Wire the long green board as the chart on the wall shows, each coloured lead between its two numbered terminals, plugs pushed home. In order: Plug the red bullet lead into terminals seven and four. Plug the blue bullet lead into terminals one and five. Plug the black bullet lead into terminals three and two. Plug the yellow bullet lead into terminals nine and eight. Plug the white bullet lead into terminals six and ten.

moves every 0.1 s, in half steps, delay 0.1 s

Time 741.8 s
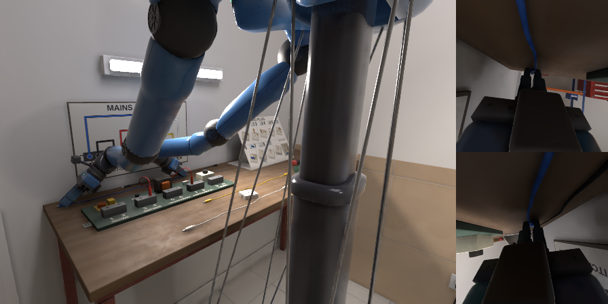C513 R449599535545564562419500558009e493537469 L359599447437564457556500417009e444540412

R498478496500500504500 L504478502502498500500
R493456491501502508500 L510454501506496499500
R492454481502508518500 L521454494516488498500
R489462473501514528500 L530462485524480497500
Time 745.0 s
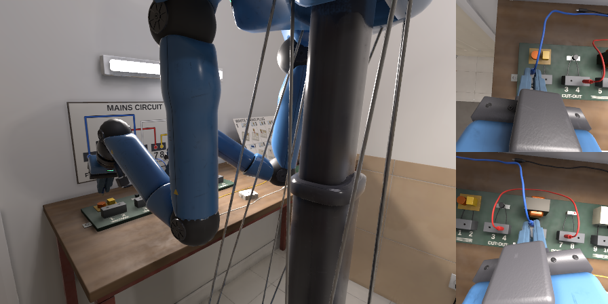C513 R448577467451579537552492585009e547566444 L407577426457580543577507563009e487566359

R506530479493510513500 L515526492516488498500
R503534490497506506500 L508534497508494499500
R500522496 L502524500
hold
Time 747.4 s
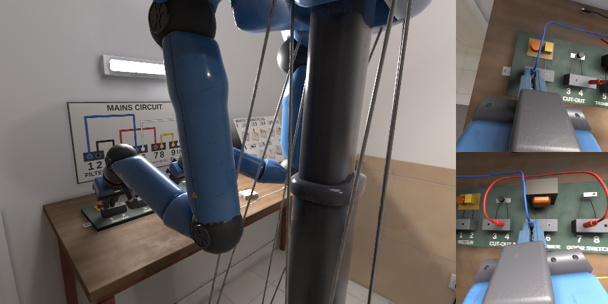C513 R449588463446576536559503581009e557566444 L410588425455576547572500569009e498564351

hold
hold
hold
R500496500500500502519 L500496498500500502519
hold
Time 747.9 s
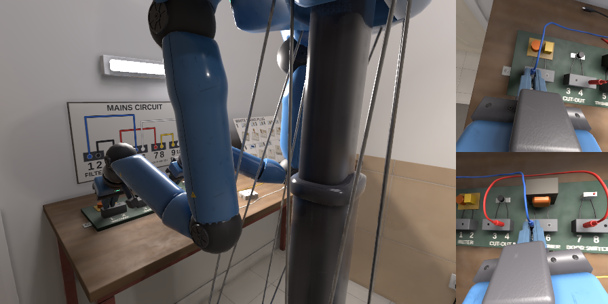C513 R449588463446576536558503581009e557566444 L410588425455576547572500569009e498564351

hold
hold
hold
hold
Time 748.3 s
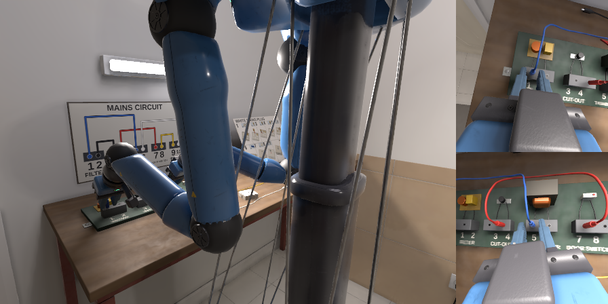C513 R449588463446576536558503581028e557566444 L410588425454576547572500569028e498564351

R508496495 L508496495
R523482485502500498500 L520482482
R533470486503494494500 L525470473494506501500
R534464500509486487500 L518464478482512504500
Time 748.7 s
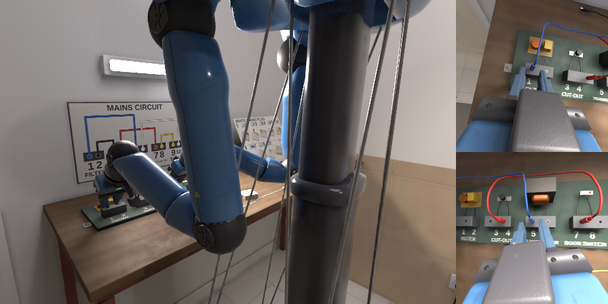C513 R453584461447576536557501582028e559566444 L413584421455576546573502568028e501563349

R528464515514480480500 L509464487475518507500
R519468524516480478500 L500468496473520507500
R513472529515480476500 L492472501473520507500
R508474531515480476500 L488474503471520507500
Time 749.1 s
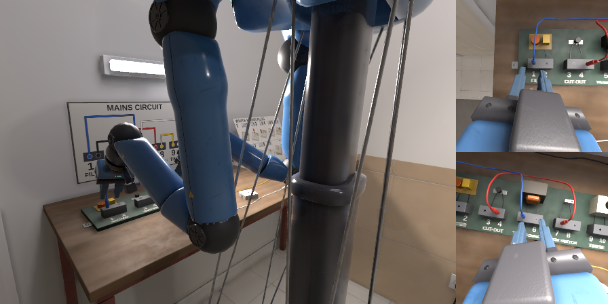C513 R458577464452580537544486588028e558566444 L414578419456582538581516557028e497564352

R506476534513480476500 L487476506471520507500
R502478538513480476500 L485480508473518507500
R498482540513480476500 L481482512473518507500
R495486543513480474500 L475486515471520507500
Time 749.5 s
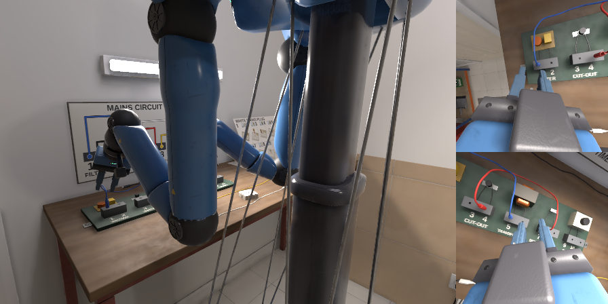C513 R458572473462584539523468592028e547566444 L410572421457587525587533537028e484566362

R493490547515482474500 L472488517471520507500
R489492549513482474500 L470492519473520507500
R488494552513482472500 L468494522473520507500
R486496552513482472500 L466496524471518507500
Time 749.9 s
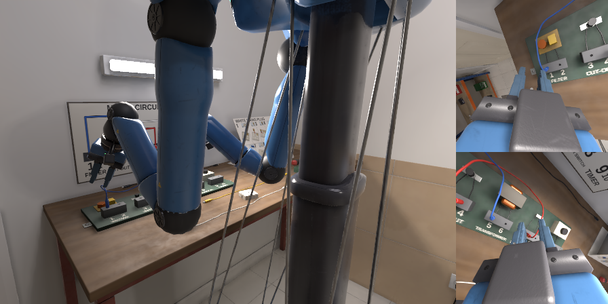C513 R456570483472586542505457590028e540565446 L404571425455588514589543517028e477566369

R486500552513482472500 L467498526470518505500
R484502556511482475500 L465500526472518505500
R485502550509484477500 L468502524476516505500
R490500537508488481500 L476502519482512504500
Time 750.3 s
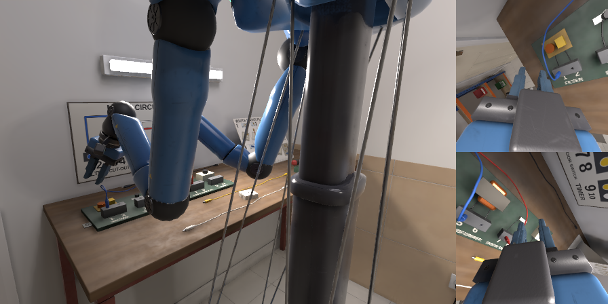C513 R452571496485587548480450584028e527562451 L396571431452588500588548492028e467563381

R494500523507494489500 L485500512488508503500
R497500508504498496500
hold
hold
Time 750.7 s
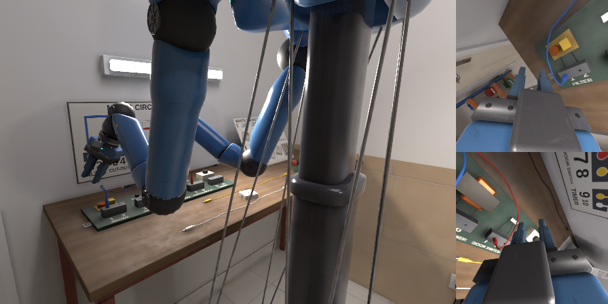C513 R451571499488586550475449582028e525561452 L394571433451587497587548486028e466562383

hold
B500497499
B500488495
B499474490
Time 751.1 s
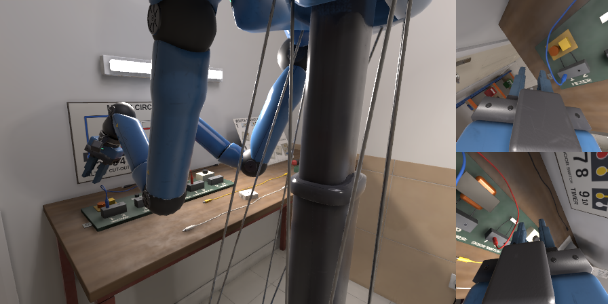C513 R453571501489586550475449582028e527561453 L395571434451587497587548486028e468562385

R507500507 B498462486
B497455483
B497453481
B498456483
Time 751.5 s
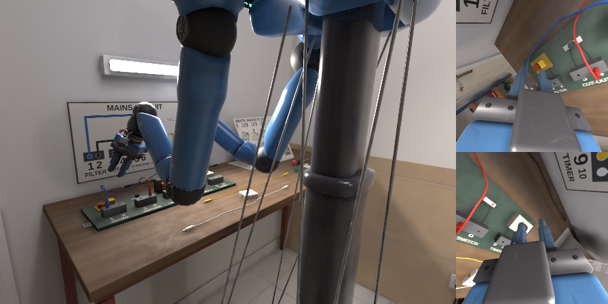C513 R470571516490586550479449583028e538561463 L409571453451587499586548482028e477562397

B498465487
B499479492
B500492496
hold
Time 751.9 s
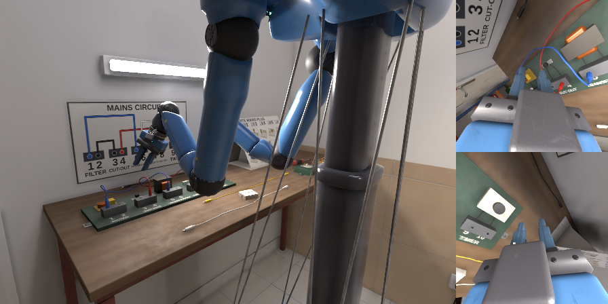C513 R484571529492586550482449584028e553561474 L421570467450587501585549479028e488562411

L493502495
hold
hold
R505500506 L504498504498500500503
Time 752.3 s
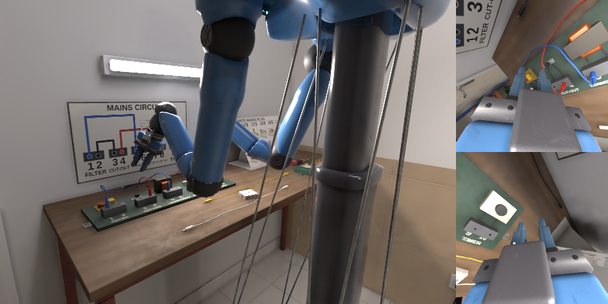C513 R483571527492586551482449584028e552561474 L420571466451587501585548479028e488562410

R504504514501496494500 L497496508494504503500
R500508522502492486500 L490496515488510503500
R502512534504488477500 L485498524480514504500
R503514546505484471500 L481498530474516505500
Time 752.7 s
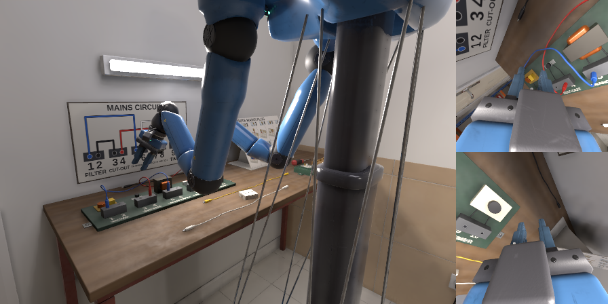C513 R484572533498586552472450582028e551560476 L418570469449586496582548469031e486561415

R506516554505484469500 L479502532473518507500
R508516553505484469500 L479506530473518507500
R508516551505484471500 L479510528472518505500
R506516552507482471500 L477514525472518505500
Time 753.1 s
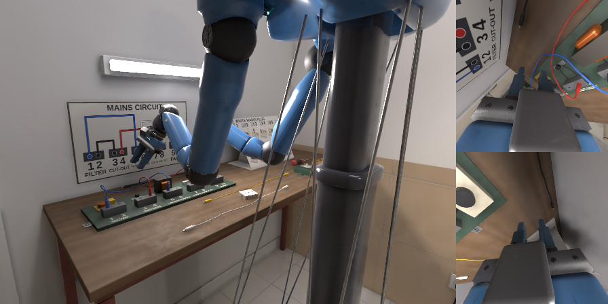C513 R485576543510583555453455576028e547558479 L414571476445582487576543451031e484558421

R504516552507482471500 L474520523473518507500
R502518552505484471500 L475524525473518507500
R504518554505484471500 L475526525472518505500
R506518556507484469500 L475526525472518505500
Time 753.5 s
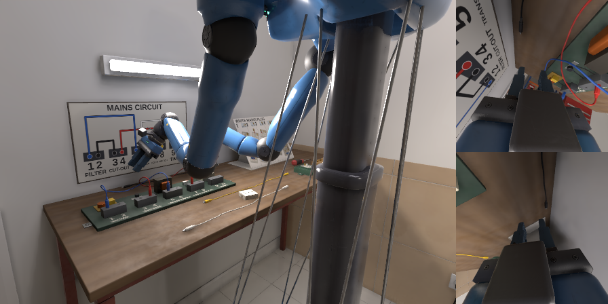C513 R486580557522576561433467566028e542554485 L408577482438575476565532431031e481554428

R504518554507484471500 L474528523473518507500
R502518554505482471500 L474528523473518507500
R504520554505482471500 L475530525472518505500
R502520554507484471500 L475530527474518505500
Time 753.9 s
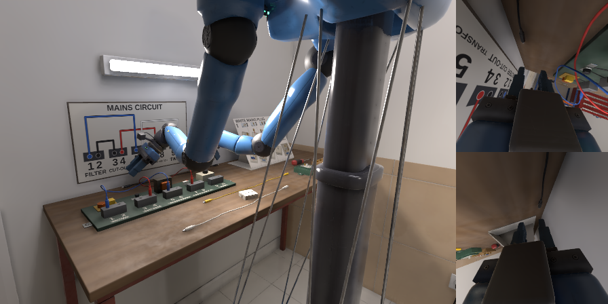C513 R487585569530567567419482555028e538551489 L402584487431566469553517417031e479550435

R502522552507484471500 L475528527474518505500
R502522550505484473500 L477526527474516505500
R500518540504486479500 L482520522480514504500
R499512528502490486500 L488512515486510504500
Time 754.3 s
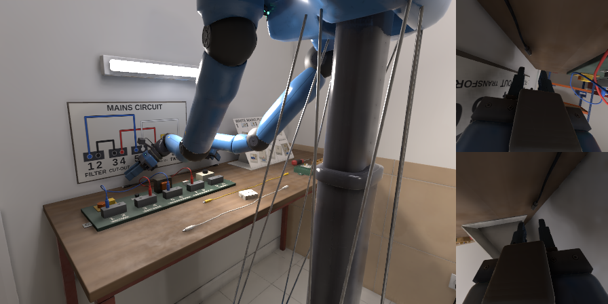C513 R487590580535558574411497545028e533546494 L396589493425557466543502410031e476543442

R502506514501494492500 L493504507
hold
hold
R500498498
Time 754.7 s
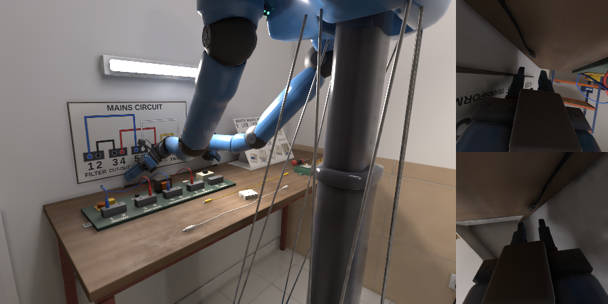C513 R487591582535556575409500543028e533545495 L395590494424556466541500409031e476542444

hold
hold
hold
R498498498
hold
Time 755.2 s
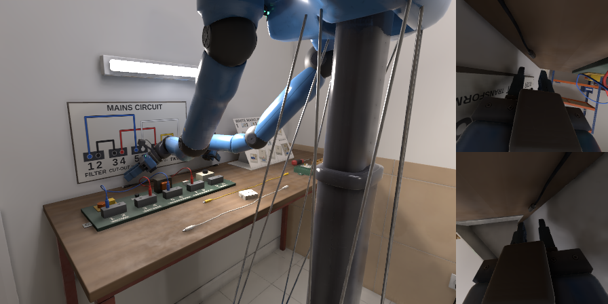C513 R487591582535556575410500543028e532545495 L395590494424556466541500409031e476542444

hold
R502500500
hold
R500508500500502500500 L500508502
R498520502502504500500 L501522506
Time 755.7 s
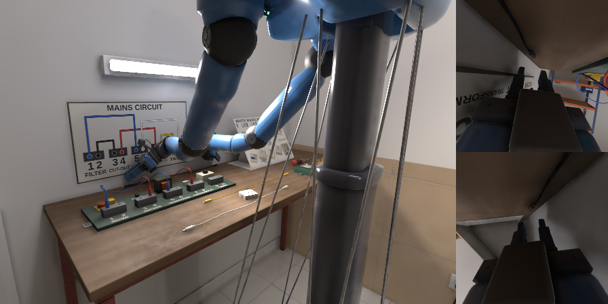C513 R487591582536556575410500543028e532545495 L395591494424556466541500409031e475542444

R498526504 L501528506500502500500
R498526502 L502526502
R500522500 L502524502
R502520500 L502520500
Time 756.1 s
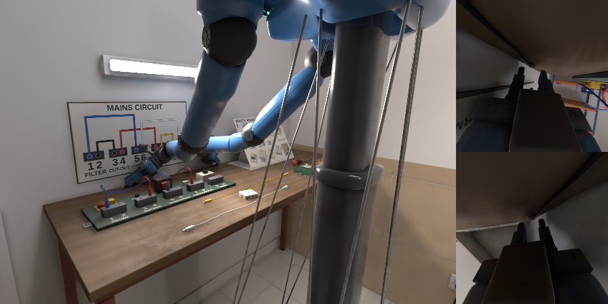C513 R486597583537556575410500544028e529542497 L396597495424556467540500408031e474539447

R500514500 L500514500
R500506500 L500508500
hold
R500504500500500500503
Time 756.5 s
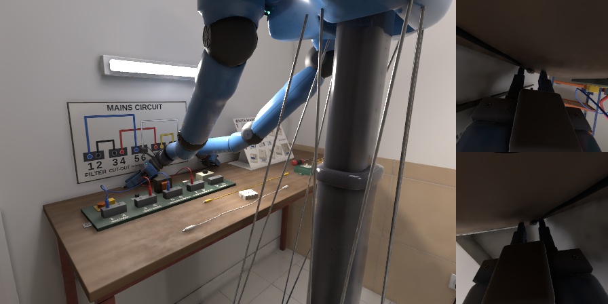C513 R487599583537555575410500544028e529541498 L396599495424555467540500408031e474538448

hold
hold
hold
R502504498498500500500
hold
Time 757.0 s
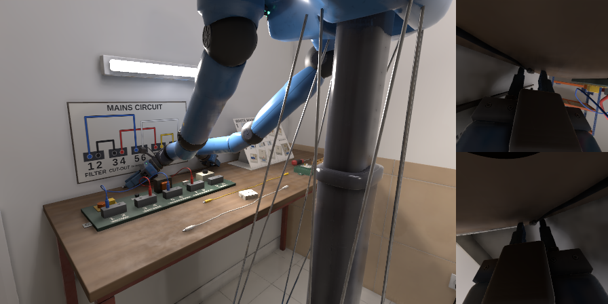C513 R486599583537555575410500544031e529541497 L396599495424555467540500408031e474538448

hold
R500504500498500500469 L500502500500500498469
hold
hold
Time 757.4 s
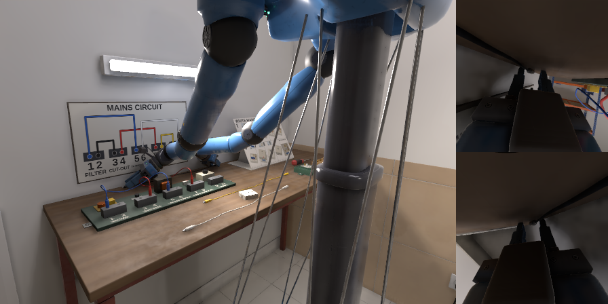C513 R486599583536555575410500544031e529541497 L396599495424556467540500408031e474538448

hold
hold
hold
R500500500 L500498500
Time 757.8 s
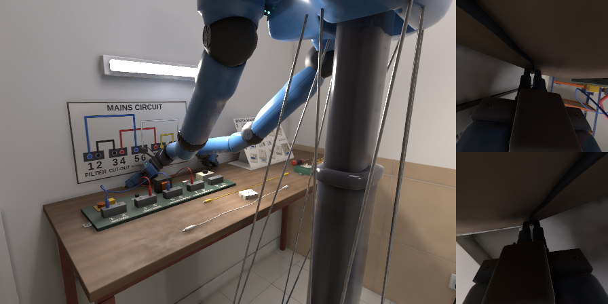C513 R486599582537556575410500544009e529541497 L396599495424556467540500408009e474538448

R502478496500502502500 L504478502502500500500
R503454492501504506500 L508452501506498499500
R508446483500510514500 L518444496516494498500
R515450476496516523500 L521446494528490495500
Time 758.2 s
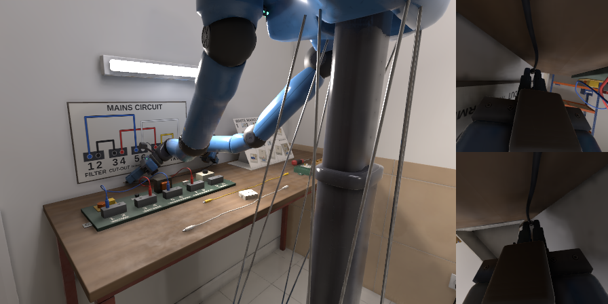C513 R487592581536557574411497546009e531544496 L397592495425558468541503409009e476541444

R513454474495520527500 L519450492533486492500
R505458473493520529500 L513454494533486492500
R492460469493520529500 L510460499531486492500
R486464465493520529500 L506464499531486490500
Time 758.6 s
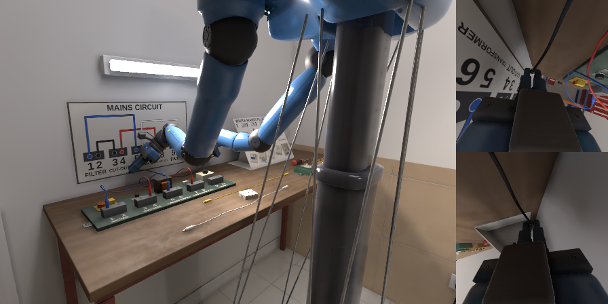C513 R488581574532569565423479560009e536549493 L401580494432570478551525418009e478548437

R478464462493520529500 L504466498533486490500
R469466457493520529500 L502468498533486490500
R461468454491518531500 L498470500531486490500
R456472451491518531500 L496476500531486490500
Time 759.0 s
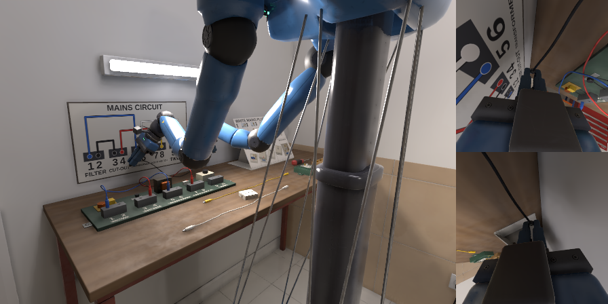C513 R483575566525578557437468571009e535548492 L402574494438578489561538430009e477549434

R450476449491520529500 L494480501533486490500
R444478446491520529500 L492484499531486489500
R441482442491518531500 L490488497531488489500
R437486441491518531500 L490490497531488489500
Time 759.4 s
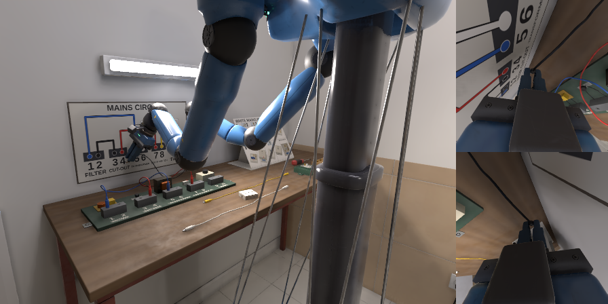C513 R471570554514586549457461581009e531546491 L400570494445584502571548448009e475550432

R435490439491518531500 L489496495531486489500
R432494435491518529500 L489500495529486487500
R432500433491518529500 L491504493529488487500
R434504435491518529500 L491508491527488487500
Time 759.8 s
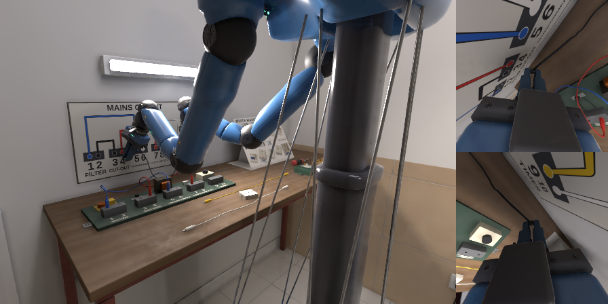C513 R456568540500590543479458588009e526544487 L398569493452586517580551468009e472551427

R448504445492514523500 L493508491521490490500
R464504462494510517500 L497506494515494492500
R482502480497506510500 L500504496509496495500
hold
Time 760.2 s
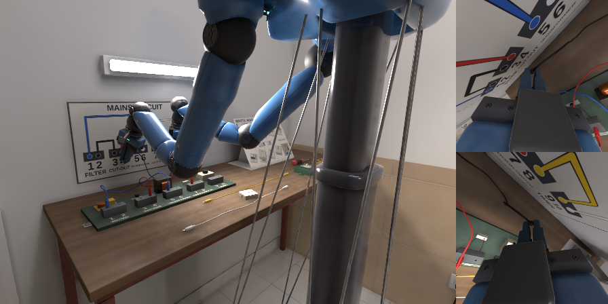C513 R446569529490592539494461592009e523543483 L397571491457586527585548480009e472553423

hold
hold
hold
hold
R500496500 L500496500
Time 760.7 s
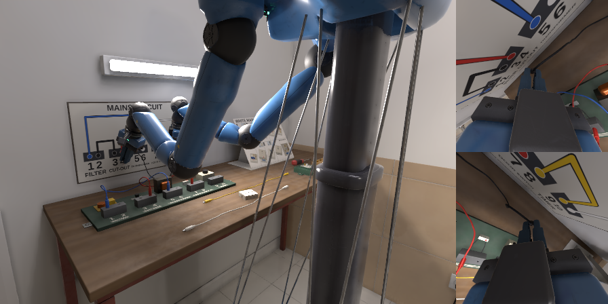C513 R446569529489592539495461592009e524543483 L397571491457586527586548481009e472553422

R500486500e500486500 L500486500e500486500
R500472500e500470500 L500472500e500470500
R502460500e500460500 L500458500e500460500
R502450498e498456502 L502450498e498458502
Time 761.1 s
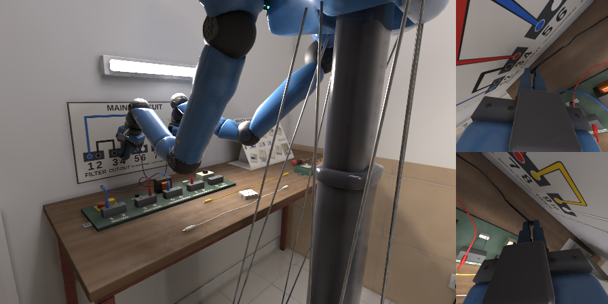C513 R446563529489592539495461592009e523537483 L396565491457586527586548481009e472548423

R502446500e496456502 L502448498e498458502
R500454500e498458502 L500454500e498458502
R500462500e500460500 L500460500e500460500
R500462500e500460500 L500462500e502460500
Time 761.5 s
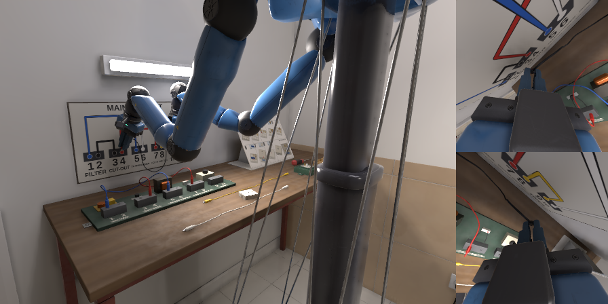C513 R446552529489592539495461592009e523528483 L397555491457586527585548481009e471538423

R500460500e500460500 L500460500e500460500
R500460500e500460500 L502462500e500460500
R502460498e500460500 L502460500e500460500
R502458498e500460500 L502458500e500460500
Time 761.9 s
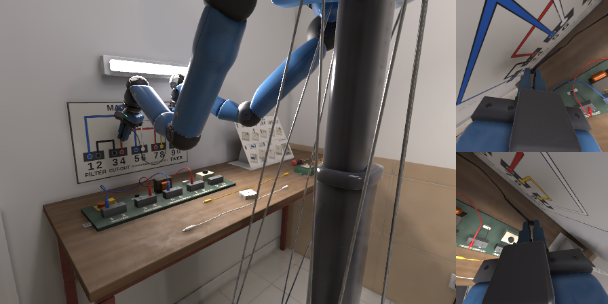C513 R446544529489592539495461592009e523519483 L397546491457586527586548481009e471529423

R500462500e500460500 L500462500e500460500
R500472500e502462500 L500472500e504462498
R500486500e504478500 L500486498e504478496
hold
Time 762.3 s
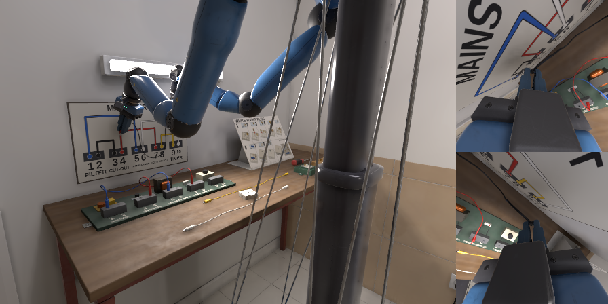C513 R446537529489592539495461592009e524511483 L397540491457586527586548481009e472522422

hold
hold
hold
hold
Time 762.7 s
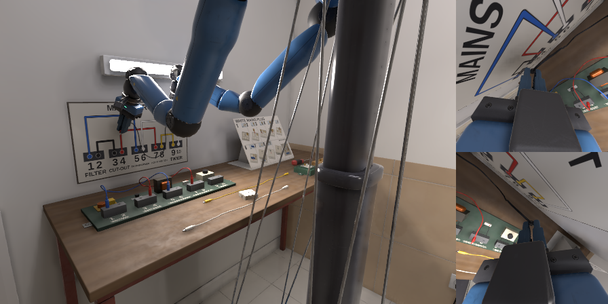C513 R446538529489592539495461592009e524512483 L396540491457586527586548481009e472522422

B496499507
B486496523
B475492539
B470490548
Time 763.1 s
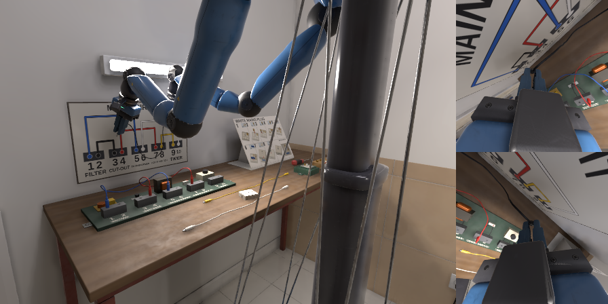C513 R443539523487592537490461592009e524512480 L396541483456587524587548485009e474522418

B471490547
B477492537
B487496520
L491508513
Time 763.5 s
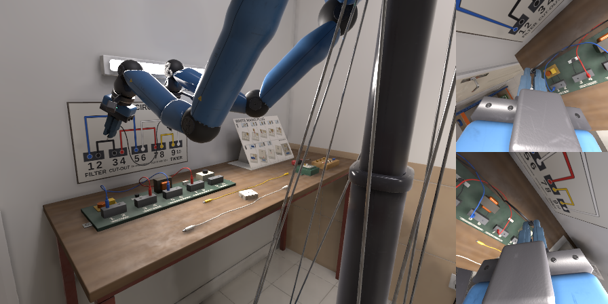C513 R444536500482591537479460589009e526512470 L402538454453586520587549497009e485522402

hold
hold
hold
hold
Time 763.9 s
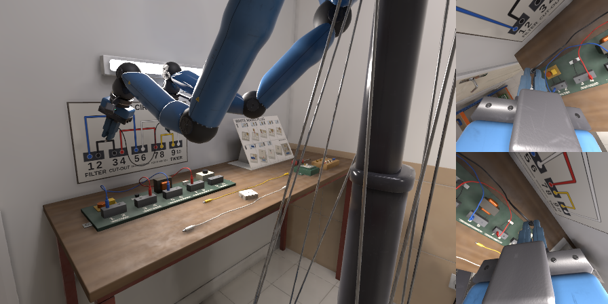C513 R440539502483592536478461590009e526512469 L399541456454587519588548496009e486522401

hold
hold
hold
hold
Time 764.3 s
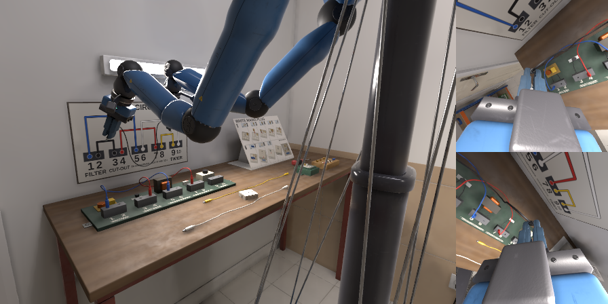C513 R443537500482591536479460589009e526512469 L401539454453586519587549497009e486522400

hold
hold
hold
hold
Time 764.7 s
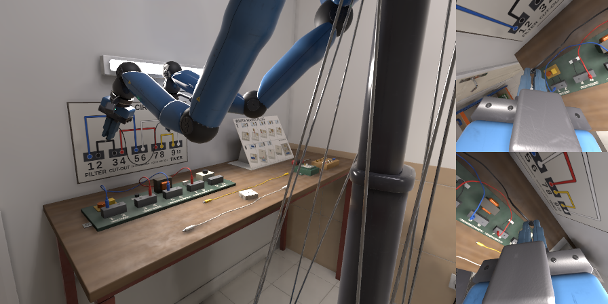C513 R442538501482592536479461589009e526512469 L400540455453586519588548496009e486522401

hold
hold
hold
hold
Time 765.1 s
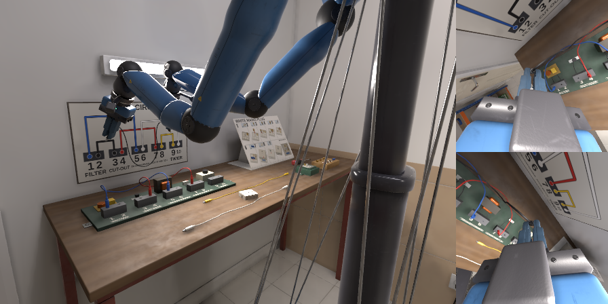C513 R442537501482592536479461589009e526512469 L400540455453586519587548496009e486522401

hold
hold
hold
hold
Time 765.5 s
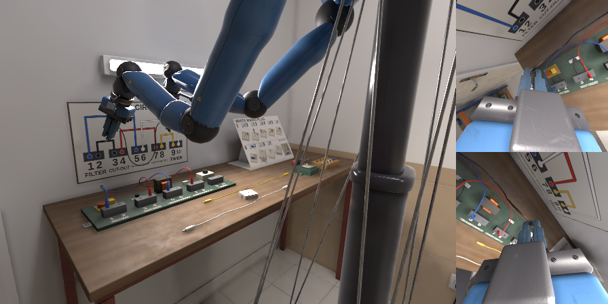C513 R442538501482592536479461589009e526512469 L400540455453586519588548496009e486522401

hold
hold
hold
hold
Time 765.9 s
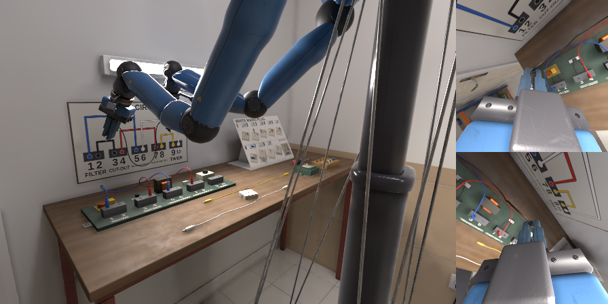C513 R442538501482592536479461589009e526512469 L400540455453586519587548496009e486522401

R485506488497506506500 L496504500506496495500
R469512475491510511500 L490512501511492491500
R457516457488514517500 L489516495517488488500
R453520439486518522500 L493518489520486484500
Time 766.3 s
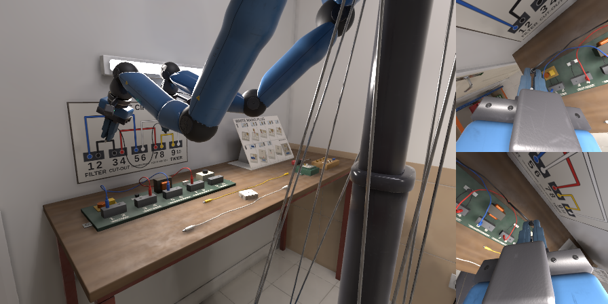C513 R437539498479592533486464592009e525511468 L399542455456587522590544503009e485522400

R459522424485518524500 L502518478522486483500
R470522413483516524500 L510520467522488483500
R480526408483516524500 L519522458520488484500
R487530405483516524500 L525526453520486484500
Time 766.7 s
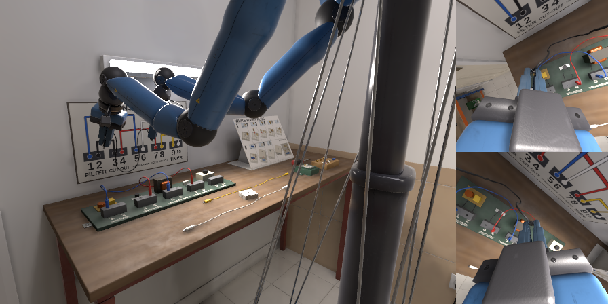C513 R429545480467591526505474597009e525511463 L399546450465588533593531519009e485523395

R494538408482516522500 L529536454520486484500
R498546414484516520500 L531546454518488484500
R501558421488516517500 L533554456517488486500
R504568427490514517500 L534564460515488486500
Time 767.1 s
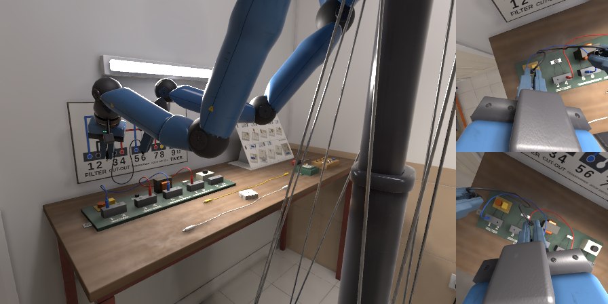C513 R428554460456587520520488597009e531516456 L406555439471586542594515532009e492528386

R507574437490514515500 L534572466513488489500
R508580449491514513500 L535578472513490490500
R508578461493512509500 L530578479511490491500
R505572473495510507500 L522570483507492493500
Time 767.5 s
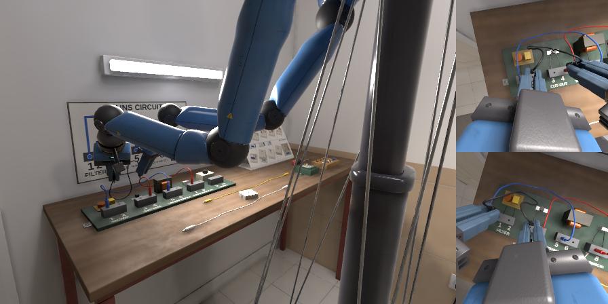C513 R429574446448583520533498594009e538520450 L414574432475583550591502542009e505533379

R502558486 L513558490504496498500
R501544494498502502500 L506544497502498498500
R502522498 L502522500
L500506500
